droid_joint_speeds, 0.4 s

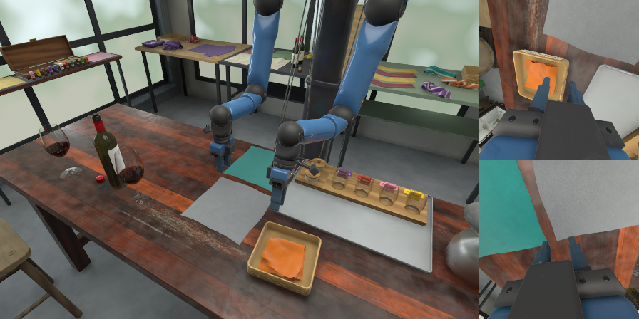R joints -11 11 93 0 -104 -82, 494 -138 76, -1 0 -100, 100 5 -1, 38. L joints -10 14 94 -8 -89 -71, 587 158 119, 34 8 -94, -92 -16 -35, 37. Torso joints 746. Base. Camera 1130 426 724, -64 -49 -59, -60 80 -1

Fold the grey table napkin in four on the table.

[-0.01, 0.33, -0.50, 0.00, 0.17, -0.02, 0.60, -0.19, 0.28, -0.51, 0.13, -0.15, 0.11, 0.61, 0.000, 0.000, 0.000, 0.000]
